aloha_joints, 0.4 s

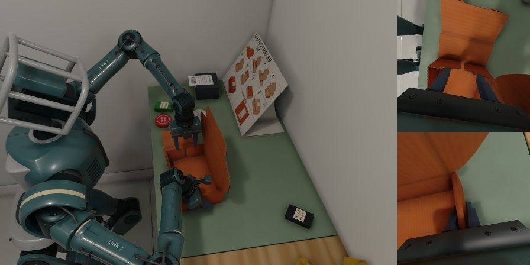R joints 84 42 -95 122 -132 79 -99, 474 -123 22, 55 3 -83, 7 -100 1, 17. L joints 122 26 -123 103 115 -68 157, 443 104 83, 1 0 -100, 100 5 1, 60. Torso joints 254. Base. Camera 312 -720 991, 15 69 -71, 98 -21 1
[2.127, 0.453, -2.141, 1.792, 2.009, -1.191, 2.736, 0.55, 1.468, 0.736, -1.651, 2.134, -2.295, 1.375, -1.728, 0.15, 0.254, 0.000, 0.000, 0.000]

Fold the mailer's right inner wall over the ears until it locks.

[2.174, 0.639, -2.125, 1.918, 1.942, -1.142, 2.474, 0.09, 1.457, 0.745, -1.668, 2.160, -2.367, 1.378, -1.700, 0.06, 0.255, 0.000, 0.000, 0.000]
